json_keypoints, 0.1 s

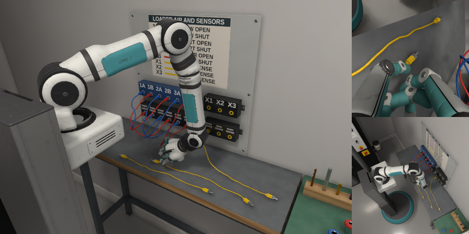R 450 -25 926, 2 73 -68, 96 19 22, 21, tips 0 -14 145, -14 4 120, 15 22 108, -9 12 146, 20 7 92. Base. Camera -322 -642 1646, 73 51 -46, 56 -83 -4
{"arm": {"points": [448.1, -113.1, 1008.0, 430.5, -29.1, 921.7, 469.5, -21.4, 930.9], "thumb": [0.0, -13.7, 145.2], "index": [-13.7, 3.8, 120.4], "middle": [15.5, 22.2, 108.2], "ring": [-8.6, 11.6, 146.4], "little": [20.0, 6.7, 91.7]}, "base": [0.0, 0.0, 0.000]}

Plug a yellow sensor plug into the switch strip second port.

{"arm": {"points": [447.0, -109.0, 1003.2, 430.4, -25.0, 916.7, 469.2, -17.3, 926.3], "thumb": [0.0, -13.6, 145.3], "index": [-15.0, 4.8, 118.4], "middle": [15.5, 22.3, 108.1], "ring": [-8.2, 11.3, 146.2], "little": [20.1, 6.8, 93.3]}}
